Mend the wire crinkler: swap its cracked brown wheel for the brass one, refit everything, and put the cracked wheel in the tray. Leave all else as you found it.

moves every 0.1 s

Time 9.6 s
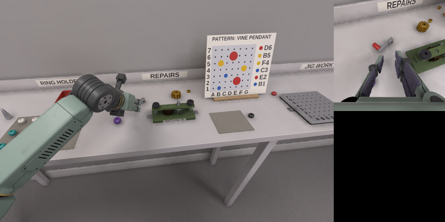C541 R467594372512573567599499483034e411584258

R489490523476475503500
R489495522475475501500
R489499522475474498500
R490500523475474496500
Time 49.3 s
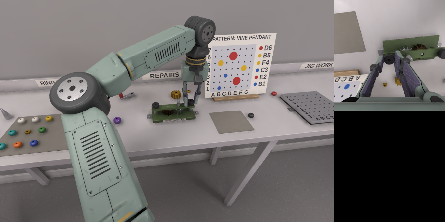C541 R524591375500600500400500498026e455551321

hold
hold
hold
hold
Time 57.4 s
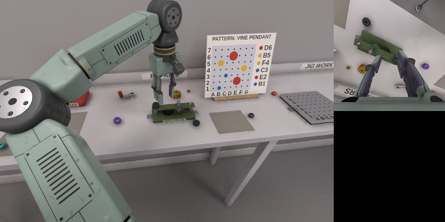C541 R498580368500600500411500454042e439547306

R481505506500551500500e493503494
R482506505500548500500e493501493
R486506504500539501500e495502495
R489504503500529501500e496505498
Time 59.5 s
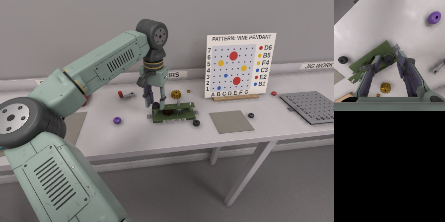C541 R490592371500600500411500545042e434556304

R500500500500500500460
R500500500500500500462
hold
hold
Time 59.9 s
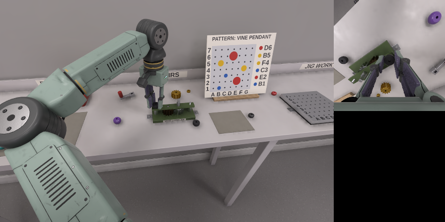C541 R490592371500600500411500546025e434556304

hold
hold
hold
hold
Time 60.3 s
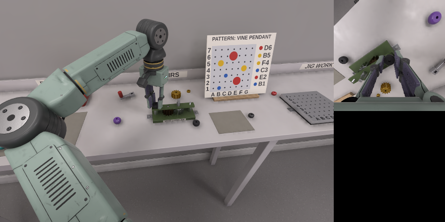C541 R490592371500600500411500545025e434556304

R499500500500477500500
R499500500500455500500
R499500500500445500500
R499500500500443500500
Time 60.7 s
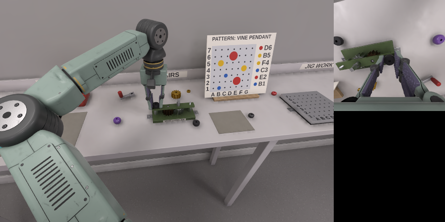C541 R490592371500600500400500496025e434553303

R499500500500444500500
R499500500500443500500
R499500500500443500500e502482492
R499500500500444500500
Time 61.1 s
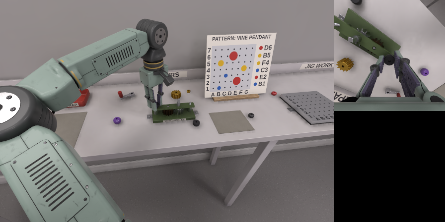C541 R490592371500600500433500425025e435547301

R499500500500443500500
R499500500500443500500e500497498
R499500500500444500500
R499500500500445500500e499503501
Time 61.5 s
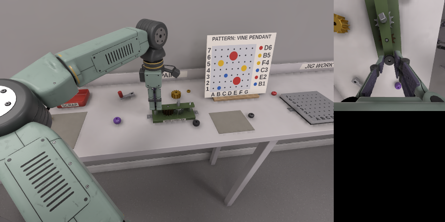C541 R490592371500600500498500400025e436543299

R499500500500443500500
R499501499500444500500e499502500
R499501499500445500500e499503501
R499501499500444500500e500500500
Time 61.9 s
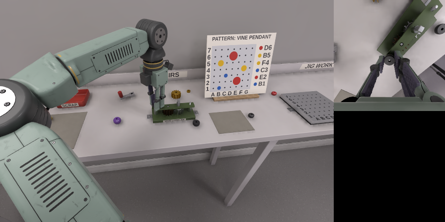C541 R490592371500600501578500437025e435544300

R499501499499444500500e500501501
R499501499499444500500
R499501499499443500500e499503501
R500501499500444500500
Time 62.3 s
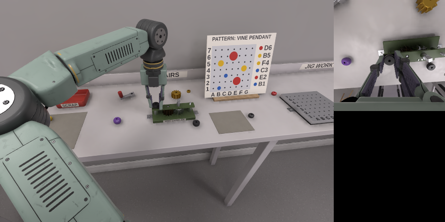C541 R490592371500600501599500512025e435543299

R500501500500443500500e499503501
R500501500500445500500e500503502
R500501500500444500500e500501500
R500501500500445500500e500502501
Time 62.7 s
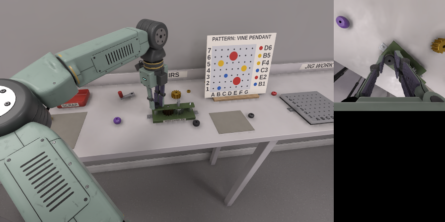C541 R490592371500600501559500581024e435543300

R500501500500444500500
R500501500500444500500e500499499
R500501500500444500500e499501500
R500501500500448499500
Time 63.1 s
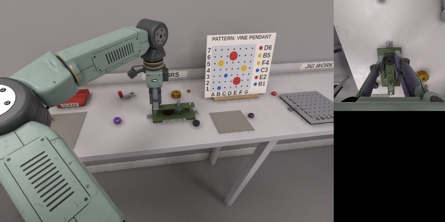C541 R490592371500600500483500599024e436543300

R500501500500466499500
R499501500500487500510
hold
R500500500
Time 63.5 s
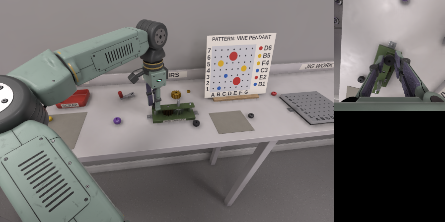C541 R490592371500600500454500589029e436541299

R501499500500500500500
hold
hold
R500500500500523500500
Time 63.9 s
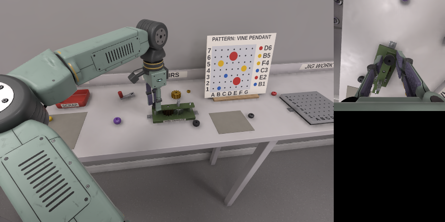C541 R490592371500600500454500589035e436541299

R500500500500546500500
R500500500500557500500
R500500501500557500500e497519507
R500500500500557500500
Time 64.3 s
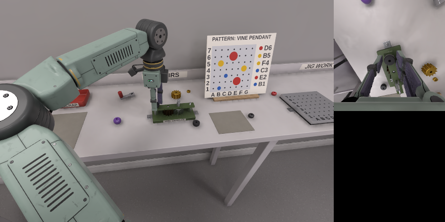C541 R490592371500600500525500597035e435547301

R500500500500557500500
R500500500500557500500
R500500500500558500500e500503502
R500501500500558500500
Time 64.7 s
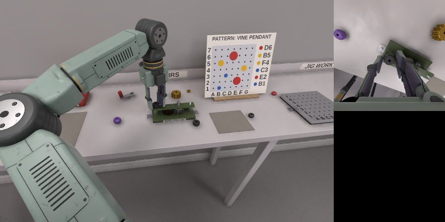C541 R490592371501600500588499547035e434552303

R500500500500558501500
R500501500500558500500e500498499
R500500500500557500500
R499499500500558500500e500499499
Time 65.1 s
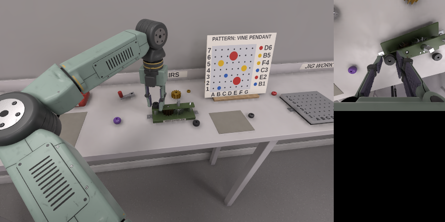C541 R490592371500600500597500477035e434552303

R500500500500558500500e500498499
R500500500500557500500
R500499500500558500500e500497499
R500501500500557500500e500496498
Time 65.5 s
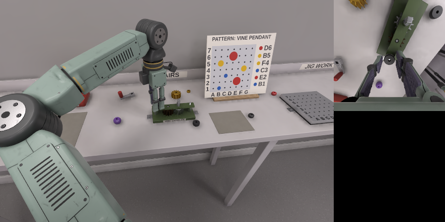C541 R490592371500600500540500408035e434552303

R500500500500558500500
R500500500500558500500e499503500
R500500501500557500500e500498499
R500500500500557500500
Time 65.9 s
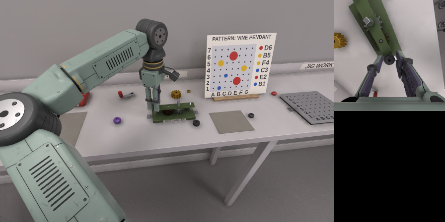C541 R490592371500600500459500409035e434552303

R500500500500558500500e500498499
R500501500500558500500e500498499
R500499499500553500500
R500500500500535500500
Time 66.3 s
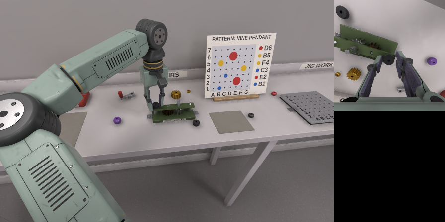C541 R490592371500600500406500467035e434553303

hold
R500500500500502500500
R500500500500500500465
hold
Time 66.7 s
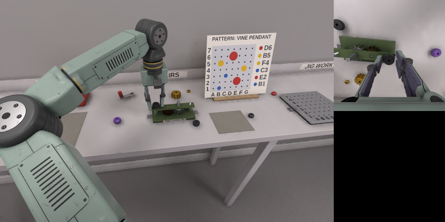C541 R490592371500600500402500479034e434554303

hold
hold
hold
hold
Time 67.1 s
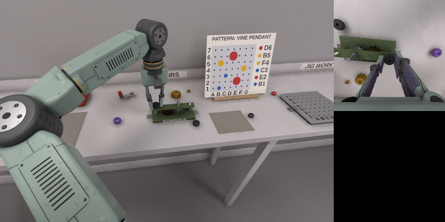C541 R490592371500600501402500478025e434554303

hold
hold
R499500499500496500500
R499500499500477500500
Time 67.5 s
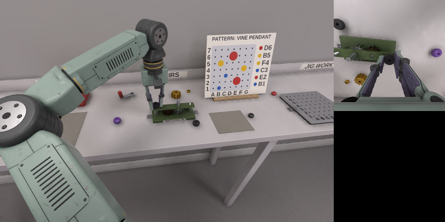C541 R490592371500600501403500477025e434554303

R499500499500455500500
R499500499499443500500
R499500499499441500500
R499500499500441500500
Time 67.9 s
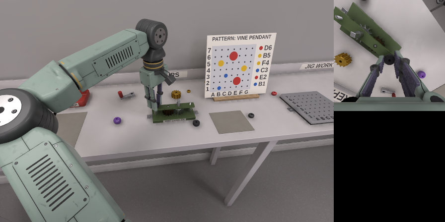C541 R490592371500600500434501425025e434549301

R500500499500442500500
R500500499500441500500
R500500499500441500500e502493498
R500500500500441500500
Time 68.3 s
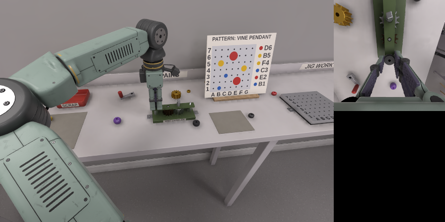C541 R490592371500600501512501401025e435543299

R500500500500442500500e500502501
R500500500500442500500
R500500500500442500500e499505502
R500500500500442500500
